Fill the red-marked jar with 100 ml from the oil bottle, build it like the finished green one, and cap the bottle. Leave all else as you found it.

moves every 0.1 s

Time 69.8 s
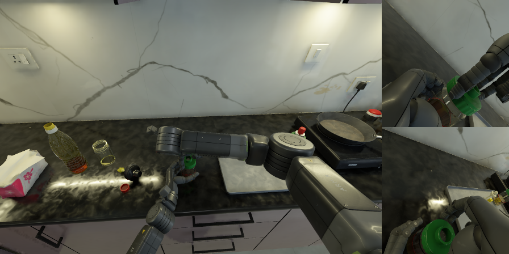C540 R497627351500600500561500579064t515507625i524585626m507586626r490540563l478540557e559578315 L497640351578512561561499421071t515496624i521410626m504410625r487409622l473410609e442637232 E497540

R500498500t500503500r500500502
R500497500t500503500e500492502
R500490500l501500501e500484504
R501482500t501503500r500500501e501474506
R505472501500498500500e508467506
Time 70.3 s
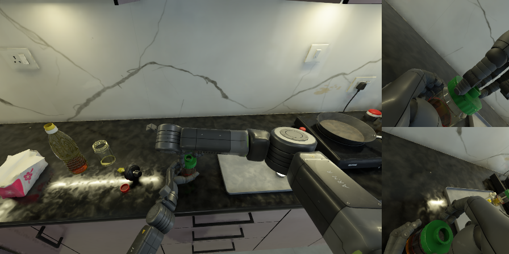C540 R497624351500600500561500579061t515509625i524585626m507585626r490540566l479540559e559573316 L497640351578512561561499421071t515496624i521410626m504410625r487410622l473410609e442637232 E497540

R512468503500496500500t500501500l500499501e516459505
R524472507500492500500t500499500e530460501
R535480510500489500500e542469496
R539487511499487500500
R536490510499488500500
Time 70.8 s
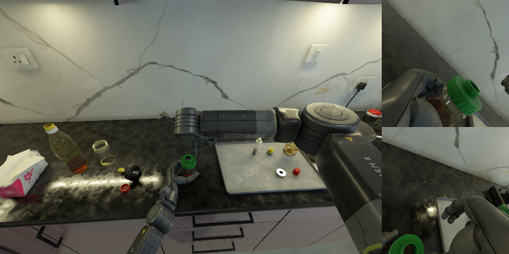C540 R509613355500600500549500587060t515510625i524585626m507585626r490540566l479539560e574557316 L497640351578512561561499421071t515496624i521410626m504410625r487410622l473410609e442637232 E497540

R522493506500492500500
R509496503
hold
hold
hold
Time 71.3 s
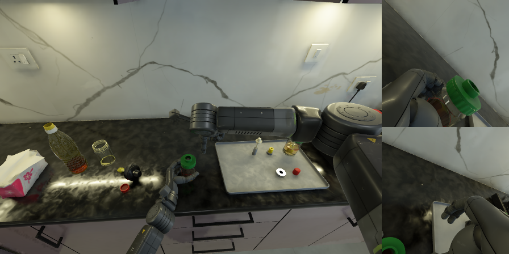C540 R515611357500600500543500590060t515510625i524585626m507585626r490540566l478539560e580556314 L497640351578512561561499421071t515496624i521410626m504410625r487410622l473410609e442637232 E497540

hold
hold
hold
R497499498498498501500
R495499498497495502500e502507499
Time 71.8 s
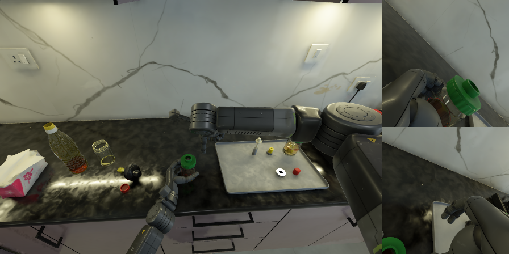C540 R515611357500600499543501590060t515510625i524585626m507585626r490540566l478539560e580556314 L497640351578512561561499421071t515496624i521410626m504410625r487410622l473410609e441637232 E497540

R493499499496492504500e504513498
R492499500495490505500e506517497
R492499501494487506500e506522496
R492498502494485507500e508526494
R495496504495484508500e510529492
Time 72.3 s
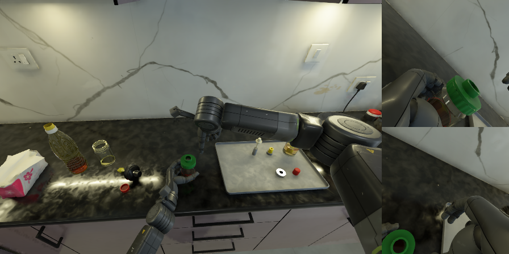C540 R511611357493599490525512596060t515510625i524585626m507585626r490540566l479539560e583565312 L497640351578512561561499421071t515496624i521410626m504410625r487410622l473410609e442637232 E497540

R499495506496482509500e511531490
R505495509498481510500e513533487
R512495513500481510500e514534484
R520495516503482509500e514534482
R528496519506484508500e515534479
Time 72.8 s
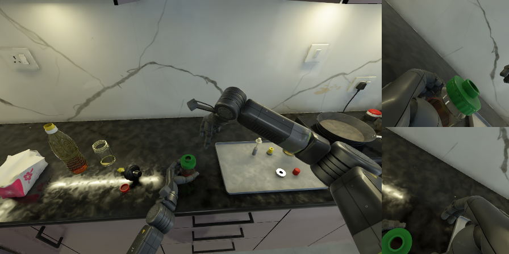C540 R514609362482597483492516598060t515510625i524585626m507585626r490540566l479539560e589581305 L497640351578512561561499421071t515496624i521410626m504410625r487410622l473410609e442637232 E497540

R536498520509485507500e516532477
R545500520511487505500e516531474
R552502519512489503500e516529473
R558504518513491501500e515527472
R562506516514493499500e515524472
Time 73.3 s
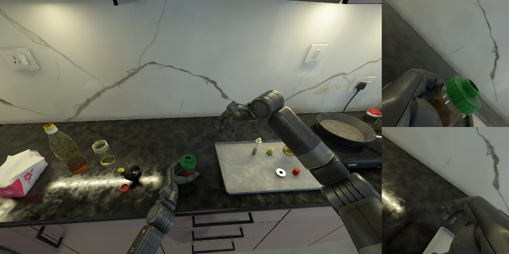C540 R536610372477597495471498596060t515510625i524585626m507585626r490540566l479539560e596595293 L497640351578513561561499421071t515496624i521410626m504410625r487410622l473410609e441637232 E497540

R562507512514495497500e514520473
R561507509513496495500e513517474
R559507506512497493500e511514476
R554506503511498493500e510511479
R547505500509499493500e509509481
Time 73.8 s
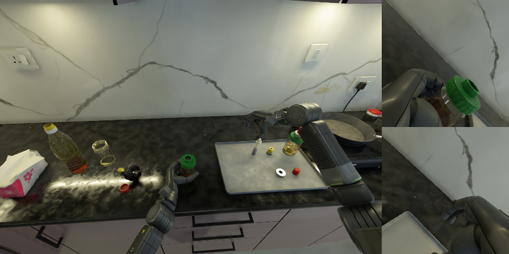C540 R566613377484598515464480591060t515510625i524585626m507585626r490540566l479539560e602603281 L497640351578512561561499421071t515496624i521410626m504410625r487410622l473410609e441637232 E497540

R538504499507500494500e507506485
R528502499505500495500e505504489
R517501499503500497500e503502493
R507500499
hold
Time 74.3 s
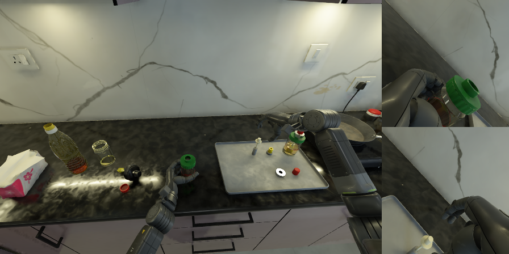C540 R579615378490597522462476589060t515510625i524585626m507585626r490540566l479539560e604605276 L497640351578512561561499421071t515496624i521410626m504410625r487410622l473410609e441637232 E497540

hold
hold
hold
hold
R498498500
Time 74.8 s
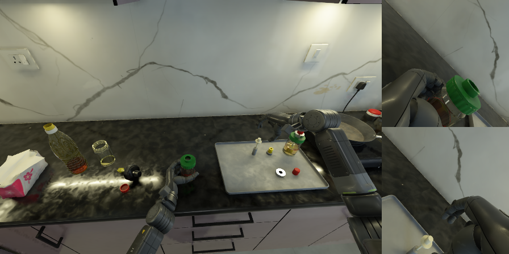C540 R579615378490597522462476589060t515510625i524585626m507585626r490540566l479539560e604605276 L497640351578513561561499421071t515496624i521410626m504410625r487410622l473410609e441637232 E497540

hold
hold
hold
R497504502496500497500t500503500i500497500m500496500
R496510505491500495500t500508500i500491500m500490500
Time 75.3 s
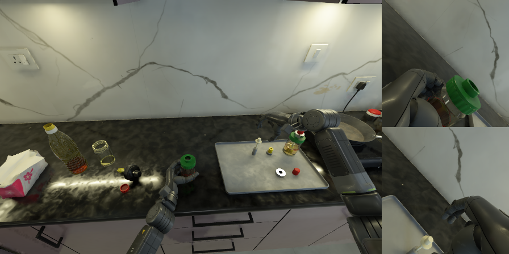C540 R579615378491597520462478590059t515510625i524584626m507584626r490540566l479539560e604605277 L497640351578512561561499421071t515496624i521410626m504410625r487410622l473410609e441637232 E497540

R495515509487501494500t500511500i500488500m500487500
R495516509487501494500t500510500i500488500m500488500
R495517507489500495500t500505500i500494500m500494500
R497517504492500496500t500503500i500496500m500497500
R498516502t500500499m500498500
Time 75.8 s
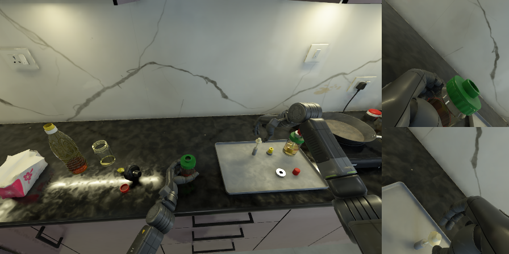C540 R577624381500600501461499592034t515521625i524571626m507570626r490540566l479539560e599601286 L497640351578513561561499421071t515496624i521410626m504410625r487410622l473410609e441637232 E497540

R499512500t500507498i499495499m499496498r500500499l500500499
R499506499t500503500i500499500m500500499r500499500l501500500
Rm500501500r500499500
R499499499t500499501r500500501l500500501
Ri500501500
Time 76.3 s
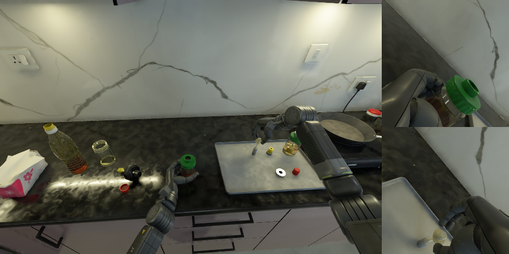C540 R577628381500600500461500592029t515525625i524569626m507569625r490540566l479539559e598602286 L497640351578512561561499421071t515496624i521410626m504410625r487410622l473410609e441637232 E497540

hold
Rt500506500i500494500m500495500
Ri500495500
Ri500494500m500495500
Rt500505500i500494500m500494500
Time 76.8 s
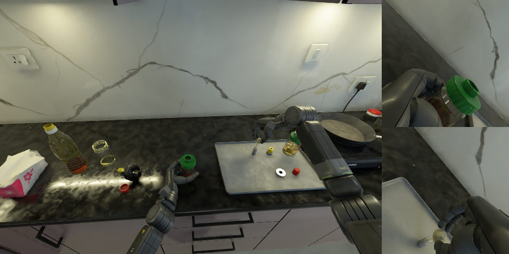C540 R577628381500600500462500592020t515530625i524564626m507565625r490540567l478539560e598602286 L497640351578512561561499421071t515496624i521410626m504410625r487410622l473410609e441637232 E497540

Rt500505500i500494500m500495500
Rt500505500i500494500m500494500
Rt500505500i500494500m500494500
Rt500505500i500494500m500494500
Rt500500499i500493499m500499499
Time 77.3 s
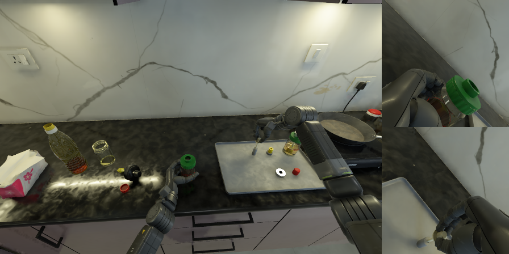C540 R577628381500600500462500592007t515535625i524556626m507558626r490540567l478539560e598602286 L497640351578513561561499421071t515496624i521410626m504410625r487410622l473410609e441637232 E497540

Rt500506498i499497499m500497498r500500499l501500499
Rt501513496i498496498m499495497r500500497l501501498
Rt502519494i498495497m499493497l501500497
R499494499t502514496i499495498m499494498r500500497l501500497
R499487499t501513496i499494498r500500497l501500497
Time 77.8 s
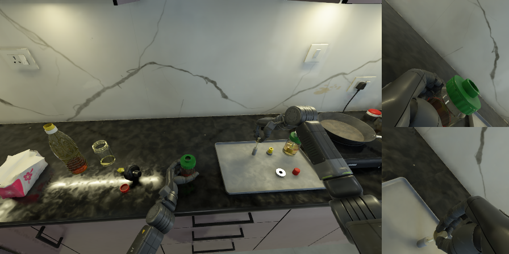C540 R577627381500600500462500592005t515537624i524555626m506557625r490540564l479539557e598602286 L497640351578513561561499421071t515496624i521410626m504410625r487410622l473410609e441637232 E497540

R499477500t501512496m500493497r500500497
R499469500r500500497l500500498
R504466500i498493497r500500497l500500498
R515470500
R526480500t501514495m499492496r500501497l500501498
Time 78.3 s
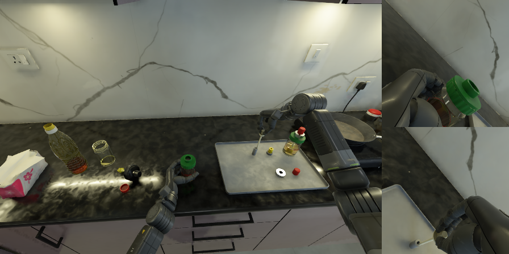C540 R579615381500600501462500592005t515536624i524554625m506557626r491540559l479539554e600597289 L497640351578512561561499421071t515496624i521410626m504410625r487410622l473410609e441637232 E497540

R536489501l500501498
R537497501
R533500502m500493497r499501499l500501499
R524504501
R513508500
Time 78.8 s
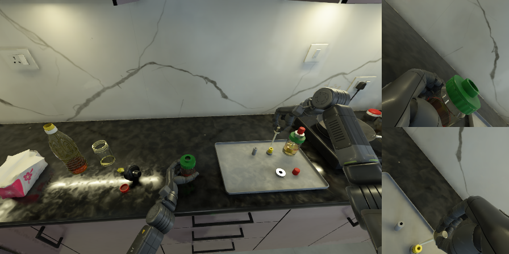C540 R595613382500600500462500592004t515537624i524555625m506557625r490541557l479541552e604592289 L497640351578513561561499421071t515496624i521410626m504410625r487410622l473410609e441637232 E497540

R504508499r500501499l500501499
hold
hold
hold
R500502498502500499500
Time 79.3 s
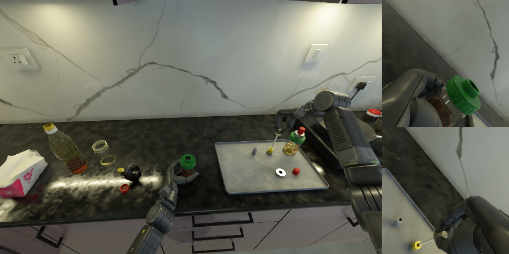C540 R597616382500600500462500592004t515537624i524555625m506557625r490542556l478542551e604593288 L497640351578512561561499421071t515496624i521410626m504410625r487410622l473410609e441637232 E497540

R500505497503499499500
R500508497
R499508498
R499507499501500500500
R499506500
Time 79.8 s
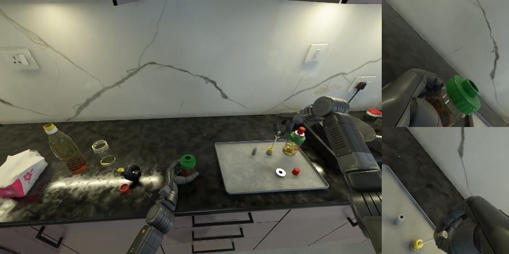C540 R597619381501600503461497592004t515537624i524555625m506557625r490542556l478542551e605595286 L497640351578513561561499421071t515496624i521410626m504410625r487410622l473410609e441637232 E497540

R499503500
hold
hold
R499501499t500513496r500501499
R499503499
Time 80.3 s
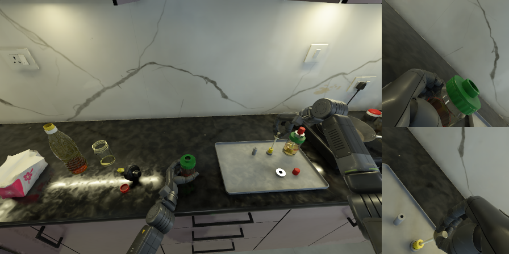C540 R597621382501600504461497592004t515537624i524555625m506557625r490542556l478542551e605596285 L497640351578512561561499421071t515496624i521410626m504410625r487410622l473410609e441637232 E497540

R499505499
R499505499t500514495
R499507499t500515494m500492496
R499509499t501517494i498492497m500491496
R499511499
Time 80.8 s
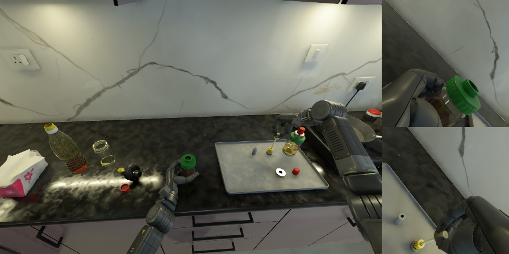C540 R597622382501600505461496592004t515537624i524554625m506557625r490543556l478542551e605597285 L497640351578512561561499421071t515496624i521410626m504410625r487410622l473410609e441637233 E497540

R499513499
R499516499
R500518499
R500520499
R499522499
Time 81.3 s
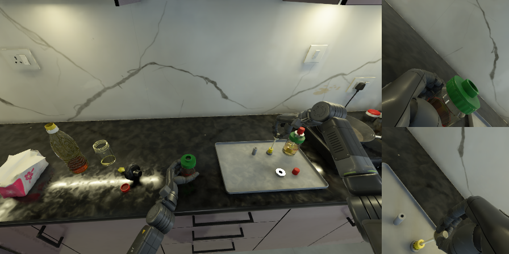C540 R598622383501600506461495592004t514537624i524554625m506557625r490543556l478542551e605597286 L497640352578512561561500421071t515496624i521410626m504410625r487410622l473410609e442637233 E497540

R499524500
R500526500
R500527500
Rt503516495m499491497
Rt502510497i499496499m499494498r500500501l500500501
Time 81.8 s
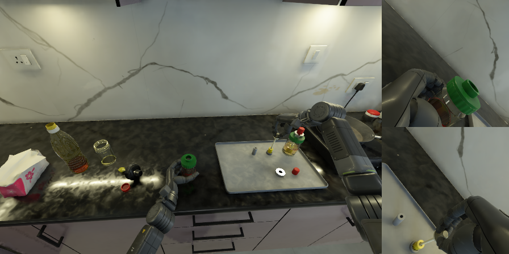C539 R598622384501600507461494592004t514537624i524554625m506558626r490543556l478542551e605597287 L497640352578512561561500421071t515496624i521410626m504410625r487410622l473410609e442637234 E497540

Rt502507498i499497499m500495498r500499503l501499502
Rr500499504l501499503
R501522497
R501515497t502510497i499497499m500495498
R501508498t503512497
